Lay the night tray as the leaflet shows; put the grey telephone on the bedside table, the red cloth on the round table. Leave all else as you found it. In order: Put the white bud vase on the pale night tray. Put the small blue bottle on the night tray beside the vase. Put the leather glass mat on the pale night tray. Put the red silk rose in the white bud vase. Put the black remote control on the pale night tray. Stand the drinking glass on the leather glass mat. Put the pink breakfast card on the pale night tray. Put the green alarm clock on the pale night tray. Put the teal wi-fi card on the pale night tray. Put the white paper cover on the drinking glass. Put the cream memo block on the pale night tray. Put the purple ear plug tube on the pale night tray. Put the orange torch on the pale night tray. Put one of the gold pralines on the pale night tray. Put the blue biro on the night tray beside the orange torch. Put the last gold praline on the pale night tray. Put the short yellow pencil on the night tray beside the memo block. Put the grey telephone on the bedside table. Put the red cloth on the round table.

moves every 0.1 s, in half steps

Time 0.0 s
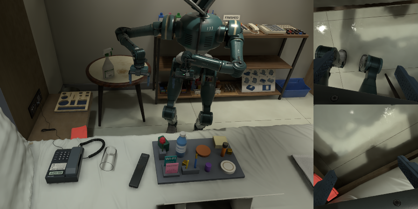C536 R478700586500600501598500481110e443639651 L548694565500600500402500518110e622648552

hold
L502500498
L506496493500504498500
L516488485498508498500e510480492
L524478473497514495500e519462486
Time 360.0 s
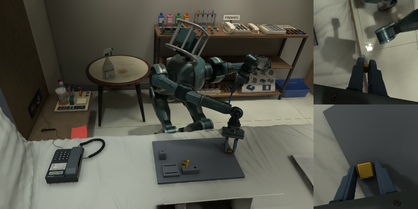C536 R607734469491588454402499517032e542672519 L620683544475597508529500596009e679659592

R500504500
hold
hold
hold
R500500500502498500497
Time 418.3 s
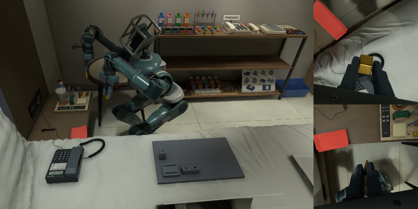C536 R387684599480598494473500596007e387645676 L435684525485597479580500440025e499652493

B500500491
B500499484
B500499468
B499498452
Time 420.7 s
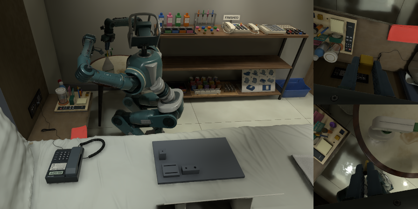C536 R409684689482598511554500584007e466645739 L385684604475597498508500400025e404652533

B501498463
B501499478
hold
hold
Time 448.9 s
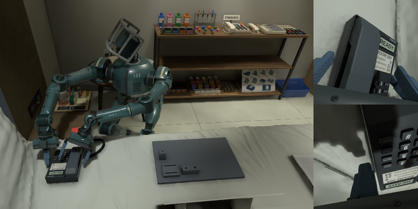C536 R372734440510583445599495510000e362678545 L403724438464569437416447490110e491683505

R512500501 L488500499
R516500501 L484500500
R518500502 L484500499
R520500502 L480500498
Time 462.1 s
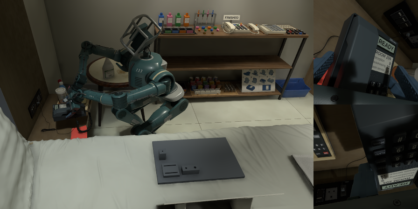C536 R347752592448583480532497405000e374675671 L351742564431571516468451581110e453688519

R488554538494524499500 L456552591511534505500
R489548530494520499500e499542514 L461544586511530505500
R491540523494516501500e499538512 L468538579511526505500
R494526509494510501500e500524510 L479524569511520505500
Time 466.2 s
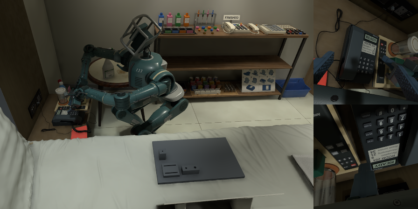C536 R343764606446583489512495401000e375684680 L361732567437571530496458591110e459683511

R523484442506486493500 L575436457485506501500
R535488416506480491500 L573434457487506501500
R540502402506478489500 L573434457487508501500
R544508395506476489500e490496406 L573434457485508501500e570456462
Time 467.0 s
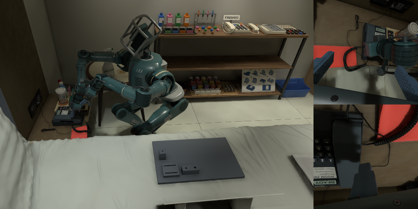C536 R359764568463591483541500409000e372682645 L393704549436575520505478597110e489665495

R543508397506476489500 L573432457485506501500
R543506397506474489500 L573432455487508501500
R543506399506476489500 L573434457487508501500e576484488
R541506407506478491500 L573434457485506501500e575484492
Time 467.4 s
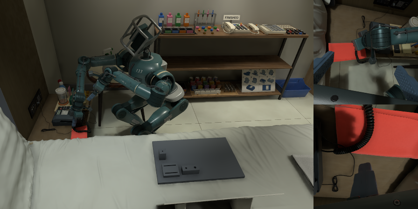C536 R369766546474595483557501418000e378686626 L409690540436575516510488599110e506661491

R536506418504480491500 L571434456485506501500e573490495
R525506440504484493500 L567438457487506501500
R515502460503490497500 L559444464489506502500
R508502481 L542458475492504500500
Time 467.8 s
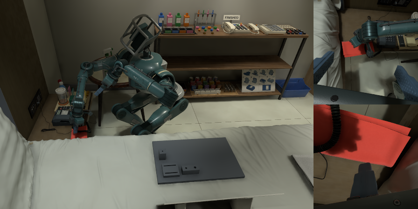C536 R375767533481597483566500425000e385690613 L424676532436576511514497599110e521661491

L526474483494502501500
R498500500 L512486490
hold
L500500500
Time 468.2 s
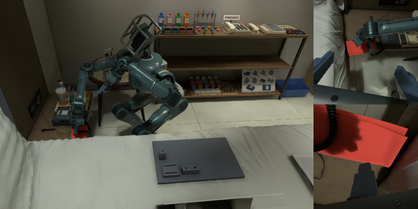C536 R375767532481597483567500426000e385690612 L428673529435576510515500599110e524661491

R500500500
R500502500500500500540
R502512502500500500540
R503526503500500500540
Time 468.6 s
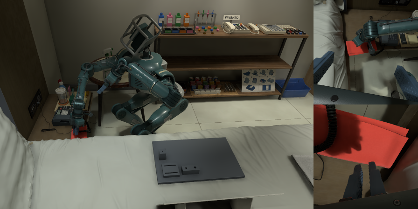C536 R376768532481597483567500426017e385691612 L428673530436576510515500599110e524661491

R503542503500500500537
R503550503
R502548502
R500542502
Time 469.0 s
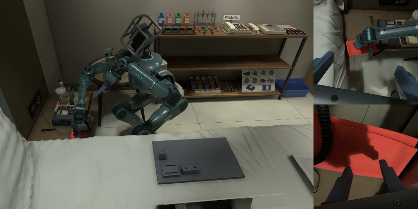C536 R376778533481597483567500425050e386697612 L428673530436576510515500599110e524661491

R500532500
R500524500
R500516500
R500510500
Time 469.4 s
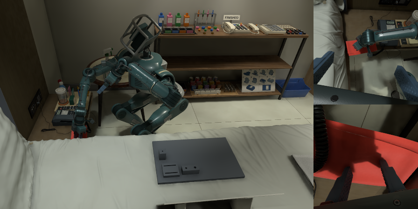C536 R376783533481597483567500426050e387700611 L428673530436576510515500599110e524661491

R500506500
hold
hold
R500502500500500500497
hold
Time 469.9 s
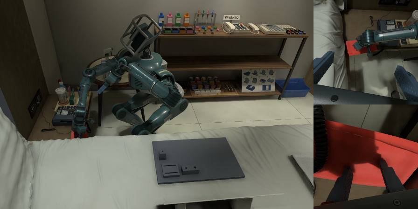C536 R376783532481597483567500426049e388700611 L428673530436576510515500599110e524661491

R500504500500500500497
hold
R500502502500500500497
R500502502
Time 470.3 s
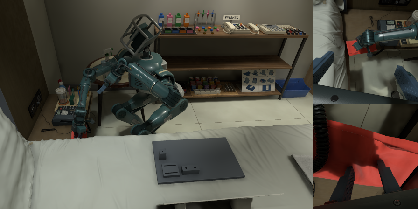C536 R376783532481597483567500426042e388700611 L428673530436576510515500599110e524661491

R500504502500500500497
hold
R500502500500500498497
Re501496494
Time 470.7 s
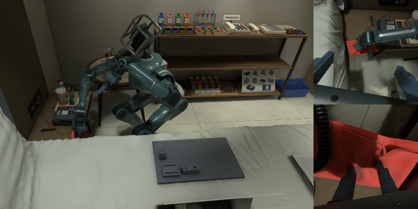C536 R376783532481597483567500426036e387700611 L428673530436576510515500599110e524661491

R500504500500500500497
hold
R500502502500500500497
hold
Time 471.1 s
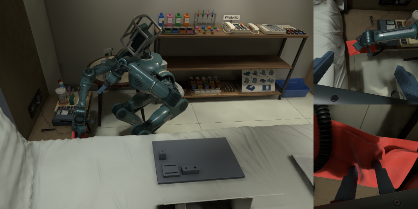C536 R376783532481597482567500426030e387700611 L428673530436576510515500599110e523661491

R500502502500500500497
hold
R500504500500500500497
hold
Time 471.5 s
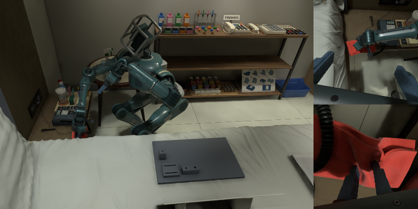C536 R376783533481597482567500426025e387700611 L428673530436576510515500599110e523661491

R500502500502500500497
hold
R500502500500500500497
hold
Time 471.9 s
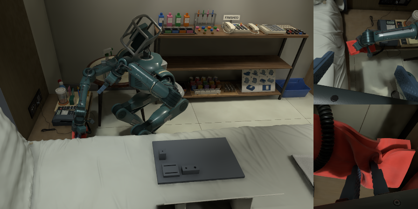C536 R376783532481597483567500426020e388700611 L428673530436576510515500599110e523661491

R500504502500502500497
hold
R500502502500500500497
hold
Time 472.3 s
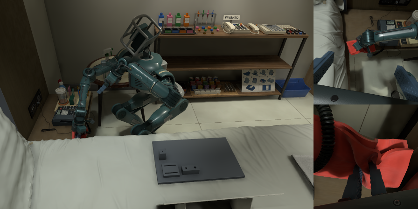C536 R376783533481597483567500425015e387700611 L428673530436576510515500599110e523661491

R500504500500500500497
R500504500
R500502500500500500497
hold
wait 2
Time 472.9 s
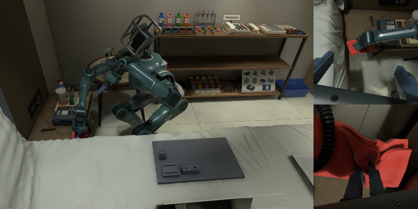C536 R376783532481597482567500425012e387700611 L428673530436576510515500599110e523661491

R500498500
R500490498
R502478492
R502466490
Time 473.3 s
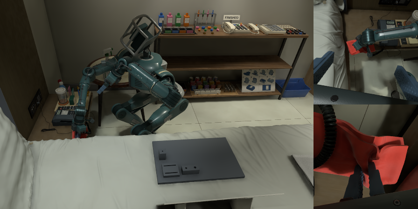C536 R376780531481597482567500425011e387699611 L428673530436576510515500599110e523661491

R505450489
R504438491
R502424492e494456501
R501418494e493448503
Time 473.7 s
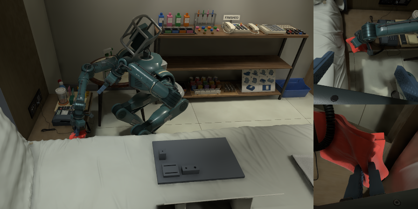C536 R377766530480597482567500425011e386692611 L428673530436576510515500599110e523661491

R503412495
R503410495
R502410498
R505414505502504498500
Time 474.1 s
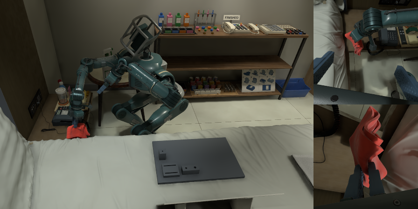C536 R378747529481597483567500425011e386681612 L428673530436576510515500599110e523661491

R507420522503510497500e494450517
R512424539501516494500e487448532
R515428561501524494500e481450547
R520434576504528493500e479456557
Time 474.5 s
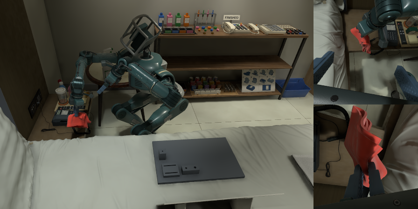C536 R380731539482597487555499417011e383671619 L428673529436576510515500599110e524661491

R523436583506532491500e482456562
R522436587506532491500e486456563
R522436587504532491497
R522436587504534491500
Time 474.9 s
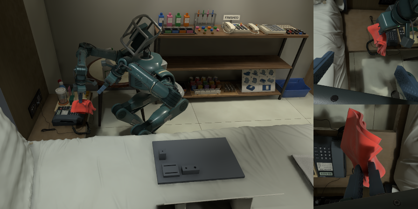C536 R385717557486599493535499406010e380662633 L428673530436576510515500599110e524661491

R522436585504534491500
R522436585502532490500
R524434585503532488500
R524436585503534488500e505470573
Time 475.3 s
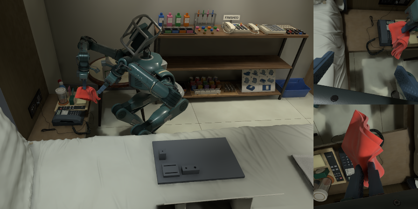C536 R390703575491600498512499401010e378656648 L428673530436576510515500599110e524661491

R522436585502534490500e509472572
R522436585500532490500e510478574
R522442578500530490500e512484566
R519446570502528490500
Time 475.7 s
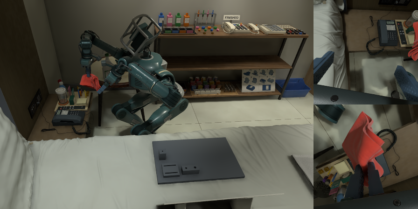C536 R394690593497600499489499401010e381651663 L428673530436576510515500599110e524661491

R514460550502520492500
R509474533501514496500
R505488515
R501496504
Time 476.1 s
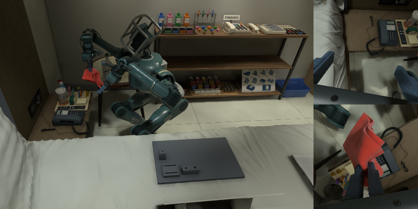C536 R396685599500600500480500402010e382650670 L428673530436576510515500599110e524661491

R500500500500500498500
hold
hold
hold
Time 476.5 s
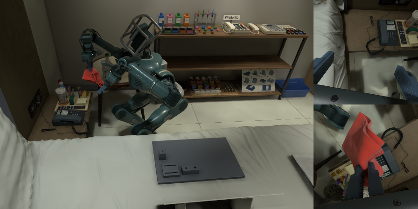C536 R396685599500600500480500402010e382650670 L428673530436576510515500599110e524661491

B500500498
B497501488
B494503471
B490505454
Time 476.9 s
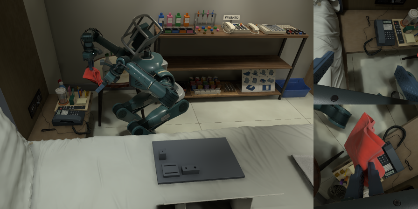C536 R396685603500600500477500403010e385650674 L425673532436576512519500598110e520661490

B488506442
B486507435
B486507434
B487506439
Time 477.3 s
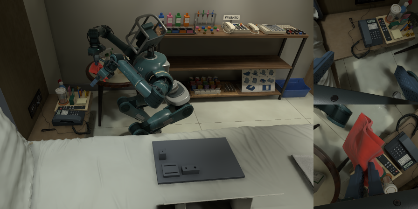C536 R402685624500600500457500410010e404650694 L416673549440576525539500592110e502661488

B489505450
B493503465
B496502482
B498501489
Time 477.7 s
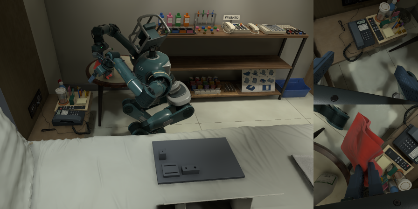C536 R406685633500600500449500414009e417650704 L413673557442576531547500588110e491661489

B496500481
B492500464
B488501448
B485502438
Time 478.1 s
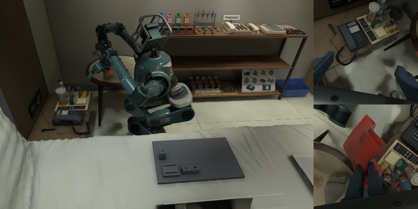C536 R412685645500600500439500421009e428650712 L410673569446576537557500582110e482661491

B484502434
B485502436
B487502443
B490501455
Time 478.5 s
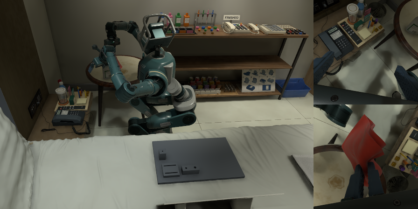C536 R425685662500600500426500433009e454650726 L409673587454576546571500571110e465661498

B494500471
B497500487
B497500488
B494499475
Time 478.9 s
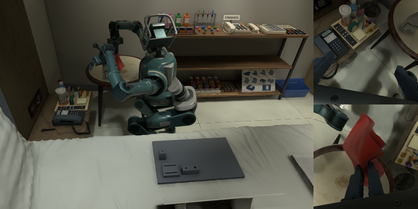C536 R428685666500600500423500436009e463650729 L409673592456576548574500567110e460661502

B490497456
B487497443
B485497435
B485497433
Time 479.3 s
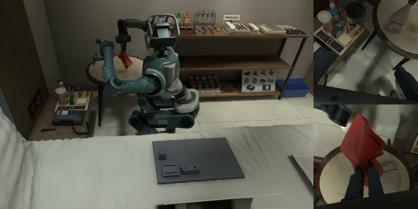C536 R444685681500600500413500451009e485650737 L412673612466576555585500553110e447661512

B486497438
B488497447
B491498461
B495499478
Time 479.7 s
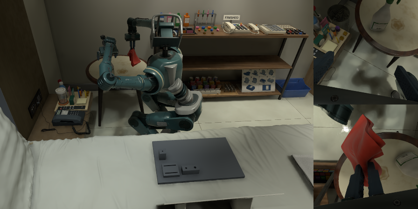C536 R459685692500600500407500464009e510650741 L417673628474576560592500540110e436661525

hold
hold
hold
hold
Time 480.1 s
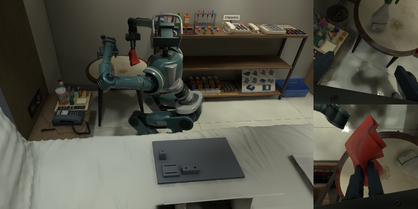C536 R459685692500600500406500465009e512650741 L417673628474576560592500540110e436661526

hold
hold
hold
R497504512500506500500
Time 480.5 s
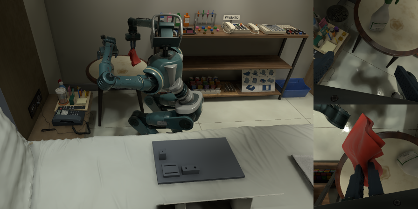C536 R459685692500600500406500465009e512650741 L417673628474576560592500540110e436661526

R494508527500512500500
R487514548500520500500
R482518564500526500500
R479522577500532500500
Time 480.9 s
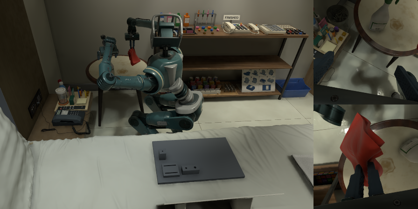C536 R456688703500600500402500480009e514653744 L417673628474576560592500540110e436661526

R479524587500536500500
R478524589500536500500
R476526589500536500500
R476526589502536500500e512514509
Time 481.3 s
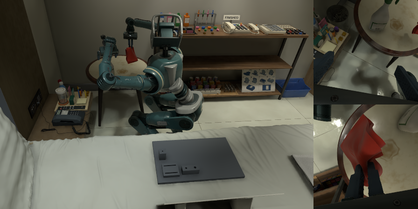C536 R451694722501600499400501507009e518658747 L417673628474576560592500540110e436661526

R476526589502536500500e509510506
R476522589502538502500
R478524589502538502500
R478526589500536500500
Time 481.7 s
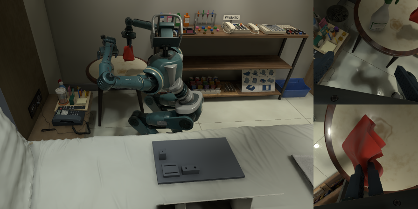C536 R446699741500600500406500534009e519661749 L417673628474576560592500540110e436661526

R477526587500536500500
R477530585502536500500
R478534581502534500500
R479548577500528500500
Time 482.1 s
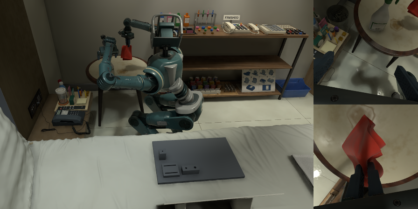C536 R441706759500600500418500557009e514664748 L417673628474576560592500540110e436661526

R481558568502522500500e476516497
R486570554502514500500
R488574538
R491580525
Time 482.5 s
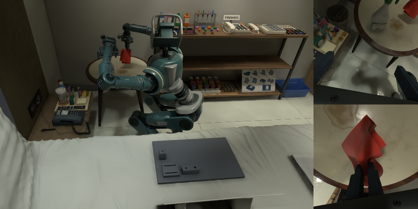C536 R438719769501600500423500564009e510670748 L417673628474576560592500540110e436661526

R491576512
R490572510
R487570513
R482566517e475522492
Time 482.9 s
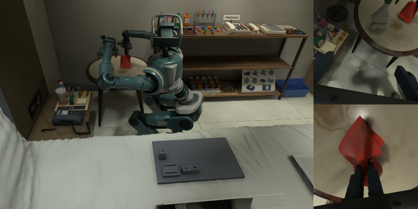C536 R436737772500600500423500564009e507677749 L417673628474576560592500540110e436661526

R478562518
R476554517
R478552518
R480540516
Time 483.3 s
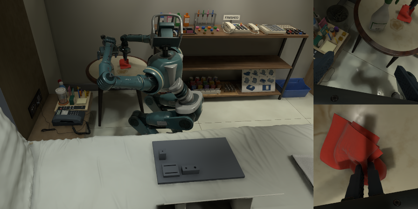C536 R431749776500600500423500564009e499682745 L417673628474576560592500540110e436661526

R482532515
R485520511
R490514508
R495508503
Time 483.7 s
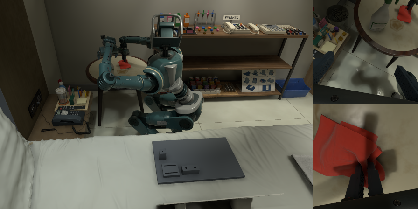C536 R428753778500600500423500564009e493686742 L417673628474576560592500540110e436661526

hold
hold
hold
R500502500500502500540
R500500500500502500540
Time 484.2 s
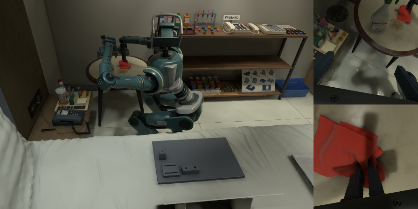C536 R428753778500600500423500564015e493687742 L417673628474576560592500540110e436661526

R500500500500500500536
R500500500
hold
hold
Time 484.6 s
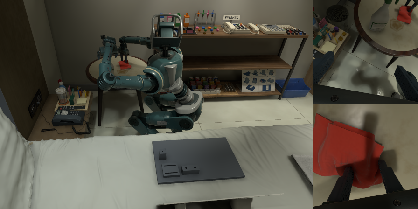C536 R428753778500600500423500564046e493687742 L417673628474576560592500540110e436661526

hold
R500494500
R500484500
R500470500
